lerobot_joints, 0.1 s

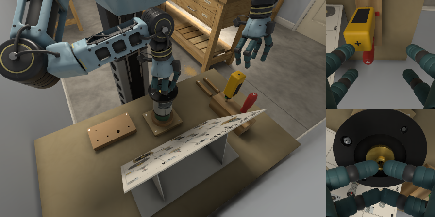R joints 42 49 -64 134 51 -95 -37, 355 -126 1027, 16 6 -98, -36 93 0, 4, tips 19 -10 110, 19 10 109, -19 6 108, -19 -6 108. L joints 79 50 -85 116 68 -80 -35, 486 149 1095, 30 -6 -95, 20 98 0, 61, tips 18 38 131, 19 -39 131, -19 -38 131, -19 39 131. Torso joints 854. Base. Camera 631 -408 1442, -43 42 -80, 67 74 2
{"right_j1.pos": 42.2, "right_j2.pos": 48.5, "right_j3.pos": -64.2, "right_j4.pos": 133.5, "right_j5.pos": 51.2, "right_j6.pos": -94.7, "right_j7.pos": -37.4, "right_grip.pos": 3, "right_thumb_x.pos": 18.6, "right_thumb_y.pos": -9.8, "right_thumb_z.pos": 109.7, "right_index_x.pos": 18.6, "right_index_y.pos": 10.2, "right_index_z.pos": 109.2, "right_middle_x.pos": -18.6, "right_middle_y.pos": 5.9, "right_middle_z.pos": 107.7, "right_ring_x.pos": -18.6, "right_ring_y.pos": -6.1, "right_ring_z.pos": 107.5, "left_j1.pos": 79.3, "left_j2.pos": 49.9, "left_j3.pos": -84.7, "left_j4.pos": 115.5, "left_j5.pos": 68.1, "left_j6.pos": -79.9, "left_j7.pos": -35.3, "left_grip.pos": 54, "left_thumb_x.pos": 18.5, "left_thumb_y.pos": 38.1, "left_thumb_z.pos": 130.9, "left_index_x.pos": 18.6, "left_index_y.pos": -38.9, "left_index_z.pos": 130.6, "left_middle_x.pos": -18.6, "left_middle_y.pos": -38.5, "left_middle_z.pos": 131.0, "left_ring_x.pos": -18.6, "left_ring_y.pos": 38.6, "left_ring_z.pos": 130.8, "t1.pos": 853.8, "forward.pos": 0.0, "left.pos": 0.0, "turn_left.pos": 0.0}

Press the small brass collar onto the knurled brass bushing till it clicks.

{"right_j1.pos": 42.0, "right_j2.pos": 48.4, "right_j3.pos": -64.4, "right_j4.pos": 133.0, "right_j5.pos": 50.9, "right_j6.pos": -94.4, "right_j7.pos": -37.6, "right_grip.pos": 0, "right_thumb_x.pos": 18.6, "right_thumb_y.pos": -5.4, "right_thumb_z.pos": 106.4, "right_index_x.pos": 18.6, "right_index_y.pos": 1.8, "right_index_z.pos": 102.9, "right_middle_x.pos": -18.6, "right_middle_y.pos": 2.6, "right_middle_z.pos": 105.4, "right_ring_x.pos": -18.6, "right_ring_y.pos": -3.1, "right_ring_z.pos": 105.3, "left_j1.pos": 79.3, "left_j2.pos": 49.9, "left_j3.pos": -84.7, "left_j4.pos": 115.5, "left_j5.pos": 68.1, "left_j6.pos": -79.8, "left_j7.pos": -35.4, "left_grip.pos": 54, "left_thumb_x.pos": 18.2, "left_thumb_y.pos": 37.7, "left_thumb_z.pos": 131.2, "left_index_x.pos": 18.6, "left_index_y.pos": -39.3, "left_index_z.pos": 130.7, "left_middle_x.pos": -18.6, "left_middle_y.pos": -38.8, "left_middle_z.pos": 131.1, "left_ring_x.pos": -18.6, "left_ring_y.pos": 38.4, "left_ring_z.pos": 130.9, "t1.pos": 853.7, "forward.pos": 0.0, "left.pos": 0.0, "turn_left.pos": 0.0}
